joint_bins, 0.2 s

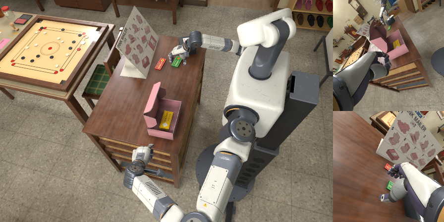R joints 6 48 -6 121 36 -79 28, 489 -331 945, -1 0 -100, 100 -1 -1, 72, tips 15 3 125, 21 90 125, 4 90 125, -13 91 122, -27 91 109. L joints 105 87 -128 110 133 -47 -76, 407 323 967, 3 -17 -98, -29 94 -17, 0, tips 33 -78 95, 29 -110 122, 5 -40 64, -10 -37 59, -22 -38 54. Torso joints 760. Base. Camera 132 616 1965, 24 -48 -84, -93 -36 -7

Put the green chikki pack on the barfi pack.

132 134 135 104 140 140 113 192 128 128 128 128 128 128 128 128 128 128 128 128 128 128 128 128 128 128 128 128 128 128 0 128 128 128 128 128 128 128 128 128 128 128 128 128 128 128 128 128 128 128
